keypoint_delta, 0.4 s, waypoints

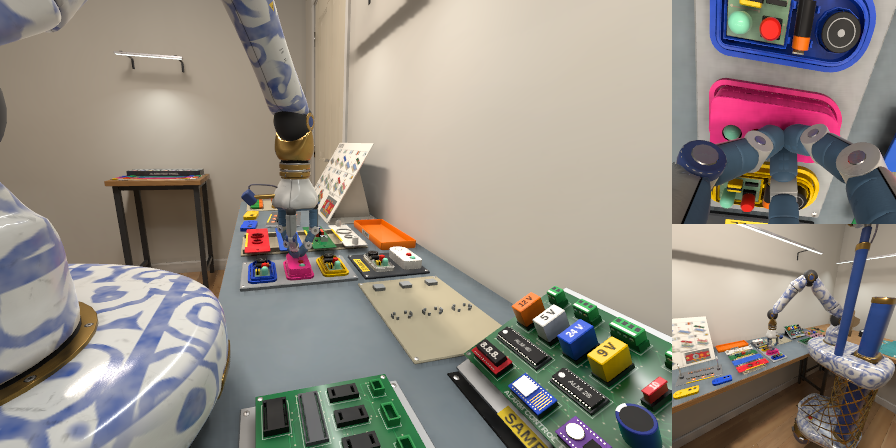R -77 215 596, 0 100 1, 10 -1 99, 0, tips 0 -8 147, 7 4 148, -7 4 148. Base. Camera 265, 0 26 97, 100 -2 0

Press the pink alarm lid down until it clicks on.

R500516500500500496500500504t500511495i485492491m514492491 B500500500
